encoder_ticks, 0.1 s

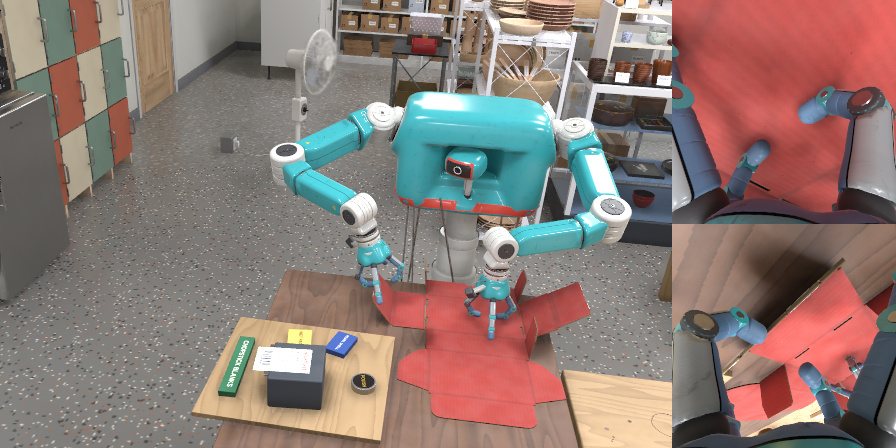R joints 58 59 -60 103 90 -70 -39, 453 -210 67, 0 35 -94, 0 94 35, 42, tips 0 -27 110, 96 0 108, 0 28 111, -92 0 112. L joints 69 25 -74 85 -109 83 -17, 449 60 -1, 0 0 -100, 1 -100 0, 37, tips 0 24 109, 95 0 109, 0 -26 108, -95 0 109. Torso joints 413. Base. Camera 1880 -166 940, -89 -11 -45, -14 99 4
2703,2723,1365,3221,3072,1249,1602,42,0,-27,110,96,0,108,0,28,111,-92,0,112,2830,2334,1209,3016,806,2995,1853,37,0,24,109,95,0,109,0,-26,108,-95,0,109,413,0,0,2048

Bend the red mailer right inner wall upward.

2711,2709,1363,3221,3070,1247,1612,43,0,-29,116,96,0,108,0,29,112,-95,0,109,2825,2331,1206,3012,805,2989,1850,40,0,27,111,94,0,110,0,-26,110,-94,0,110,412,0,0,2048
